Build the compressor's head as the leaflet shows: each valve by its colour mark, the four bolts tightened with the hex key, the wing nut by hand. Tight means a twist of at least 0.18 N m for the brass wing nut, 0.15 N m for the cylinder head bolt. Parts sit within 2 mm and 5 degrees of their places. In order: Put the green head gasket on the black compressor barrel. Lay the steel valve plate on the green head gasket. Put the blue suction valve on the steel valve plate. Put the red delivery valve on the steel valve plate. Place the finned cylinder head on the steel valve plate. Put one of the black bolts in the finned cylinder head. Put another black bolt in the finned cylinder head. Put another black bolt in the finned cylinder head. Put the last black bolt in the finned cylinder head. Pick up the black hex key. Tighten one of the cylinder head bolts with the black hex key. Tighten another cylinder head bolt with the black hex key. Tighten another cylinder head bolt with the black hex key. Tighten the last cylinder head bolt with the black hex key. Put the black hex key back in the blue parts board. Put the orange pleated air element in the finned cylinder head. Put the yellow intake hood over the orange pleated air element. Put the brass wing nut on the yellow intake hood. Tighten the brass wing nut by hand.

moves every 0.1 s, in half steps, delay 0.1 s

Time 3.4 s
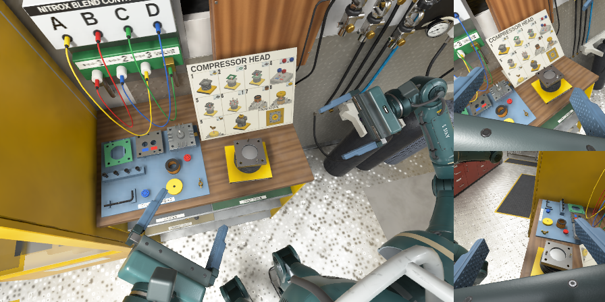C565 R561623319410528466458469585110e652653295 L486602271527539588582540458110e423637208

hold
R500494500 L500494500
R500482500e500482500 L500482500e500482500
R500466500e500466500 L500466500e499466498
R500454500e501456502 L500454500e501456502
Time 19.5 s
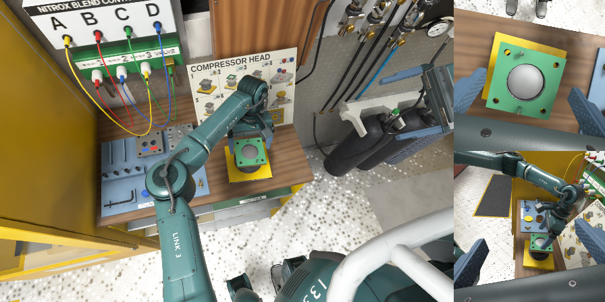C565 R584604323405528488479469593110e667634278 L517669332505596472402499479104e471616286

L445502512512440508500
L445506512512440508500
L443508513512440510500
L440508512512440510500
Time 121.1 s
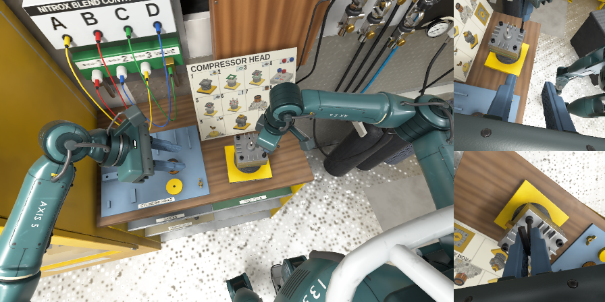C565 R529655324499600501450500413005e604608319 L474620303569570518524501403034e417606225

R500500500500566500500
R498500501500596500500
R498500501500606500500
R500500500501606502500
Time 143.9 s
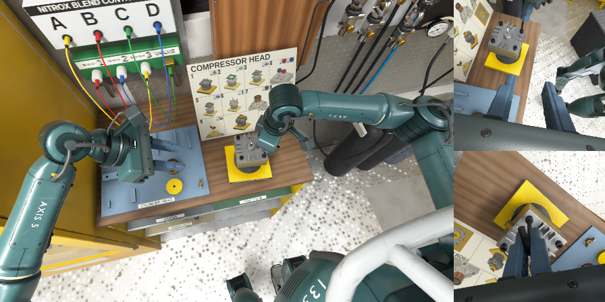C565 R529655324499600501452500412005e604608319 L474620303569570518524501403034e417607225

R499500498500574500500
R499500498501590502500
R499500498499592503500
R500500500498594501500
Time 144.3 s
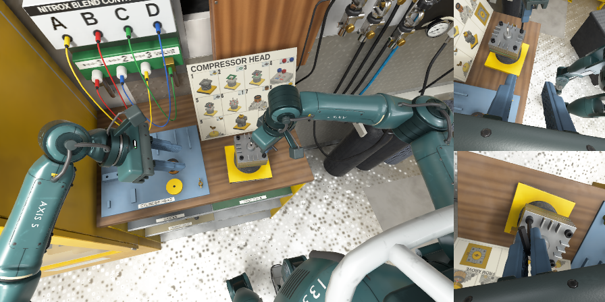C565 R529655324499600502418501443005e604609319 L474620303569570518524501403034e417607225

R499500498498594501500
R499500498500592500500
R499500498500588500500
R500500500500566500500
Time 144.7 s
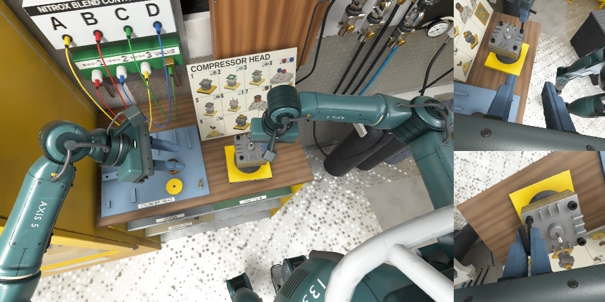C565 R529655324500600502401500511005e603609319 L474621303569570518524501403034e417607225

R500500500498540501500
R500500500498530501500
R500500500500530500500
R499500498500528500500
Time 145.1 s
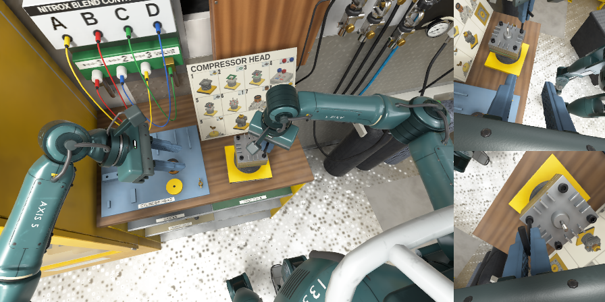C565 R528655324501600501412500547005e602609319 L474620303569570518524501403034e417607225

R500500500500528500500
R500500500500528500500
R500500500500528500500
R500500500500528500500
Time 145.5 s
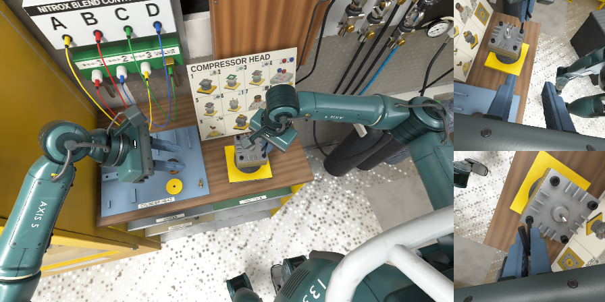C565 R528655324501600501425500566005e602609319 L474620303569570518524501403034e417607225

R500500500500528500500
R500500500500528500500
R500500500500528500500
R500500500500530500500
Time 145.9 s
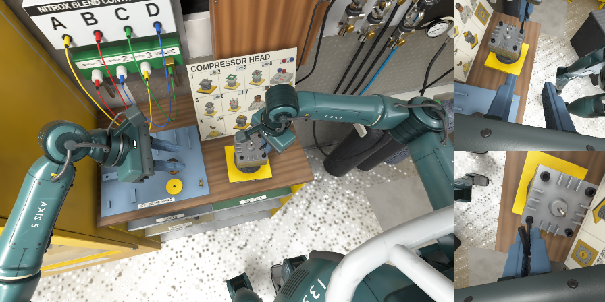C565 R528655324501600501440500580005e602609319 L474620303569570518524501403034e417607225

R500500500500528500500
R500500500500520500500
R499500498500514500500
R499500498500512500500
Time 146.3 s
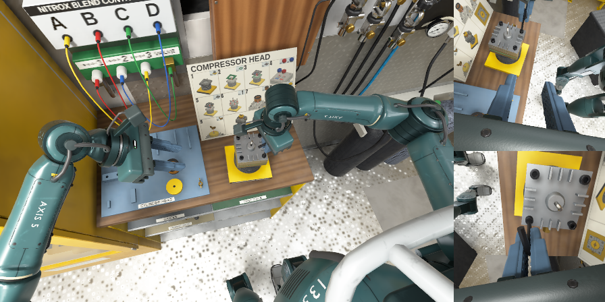C565 R528655324501600501456500590005e602610319 L474620303569570518524501403034e417607225

R500500500500500500500
hold
hold
hold
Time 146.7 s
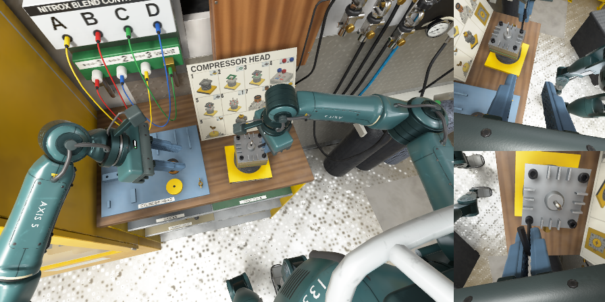C565 R528655324501600501458500591005e602610319 L474620303569570518524501403034e417607225

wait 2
R500500500500494500500
R500498500500488500500
R500492500500490500500
R499484503500492500500
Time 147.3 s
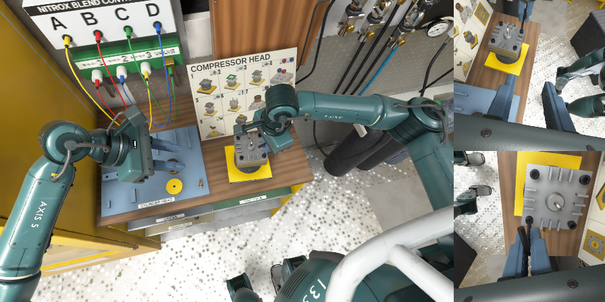C565 R528655324501600501454500589005e602610319 L474620303569570518524501403034e417607225

R494478513500468500500
R486478526500438500500
R473486548500426500500
R459496562500426500500
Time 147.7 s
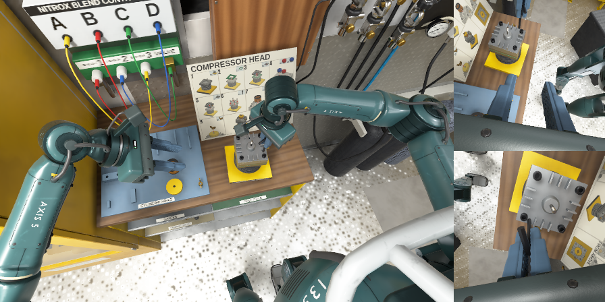C565 R527651327501600501433500574005e600607319 L474620303569570518524501403034e417607225

R444500555500424500500
R436500541500424500500
R442502528500426500500
R454502519501428502500
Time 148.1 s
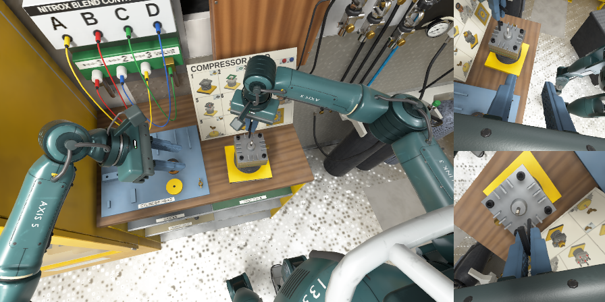C565 R516651339500600501403500526005e587605317 L474621303569570518524501403034e417607225

R472506511501446502500
R489508504503468501500
R496506501502486499500
R500502500500496500500
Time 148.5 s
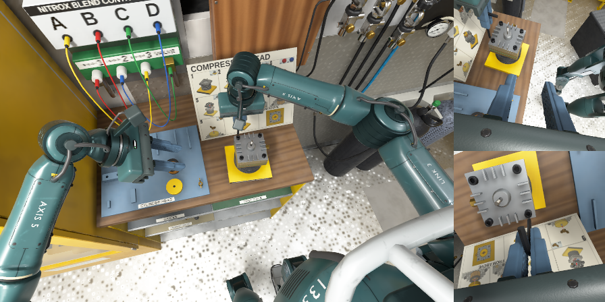C565 R509652342499600502401500485005e579604315 L474620303569570518524501403034e417607225

hold
hold
hold
R500502496500502500500
R501502491
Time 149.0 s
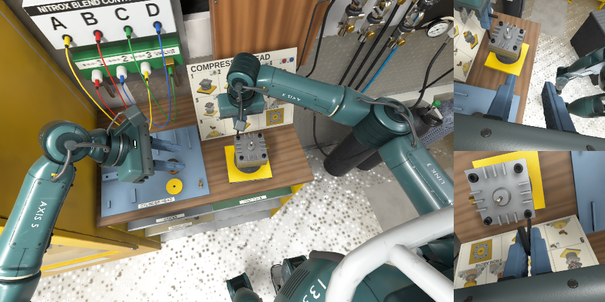C565 R509652342499600502401500483005e579604315 L474620303569570518524501403034e417607225

R503502490500502500500
R504504492
R500506496499502498500
R500506500
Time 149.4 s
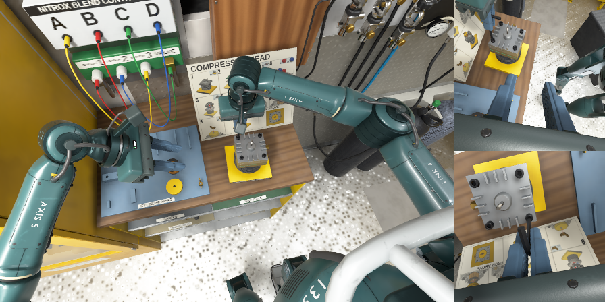C565 R509653340499600502401500485005e580605315 L474620303569570518524501403034e417607225

R500508500
R500510500
R500500500
hold
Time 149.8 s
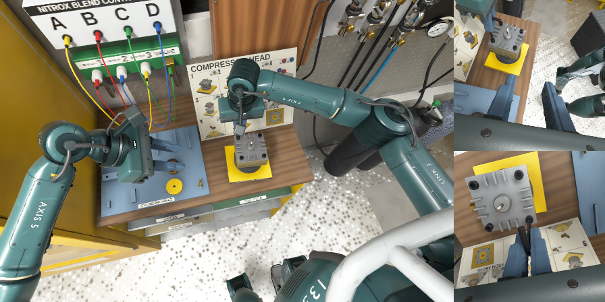C565 R509654340500600502401500485005e580606315 L474620303569570518524501403034e417607225

hold
hold
hold
hold
R500502500500542500500
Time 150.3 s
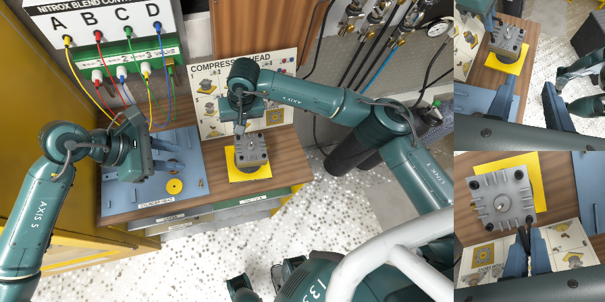C565 R509653340500600501401500485005e580605315 L474620303569570518524501403034e417607225

R500504500500586500500
R500506500500600500500
R498504501500602500500
R498502501500600500500
